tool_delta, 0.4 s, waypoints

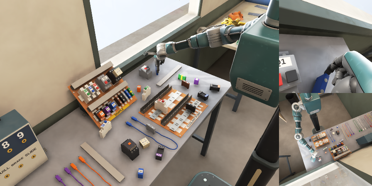R 97 846 1242, 0 100 0, -7 0 100, 34, tips 15 12 124, 15 78 125, 6 44 74, -10 40 66, -22 39 59. Base. Camera 883, -2 65 76, 100 3 0

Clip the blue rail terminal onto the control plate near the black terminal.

R500499490500500500482t501520498i502484498m500500495r500500495l501500497 B500500500
